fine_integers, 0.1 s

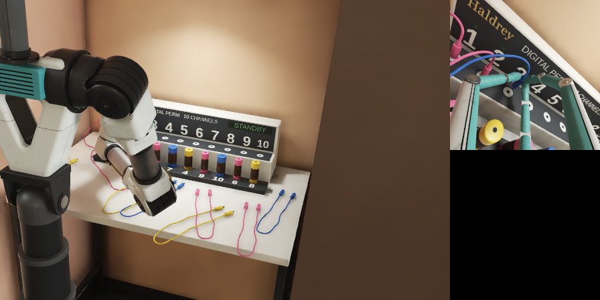R 726 2 144, 95 -5 -29, 0 -99 17, 4, tips 0 -16 197, 2 2 197, -5 4 199. Base. Camera -886 -646 864, 88 19 -43, 25 -97 8
72609,170,14364,24145,1495,17758,390,0,-1552,19731,198,235,19663,-519,386,19856,0,0,0

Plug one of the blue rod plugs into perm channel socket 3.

72662,250,12898,23883,1553,17961,1681,0,190,19122,-1727,-976,18645,1902,-1119,18543,-1,-6,0
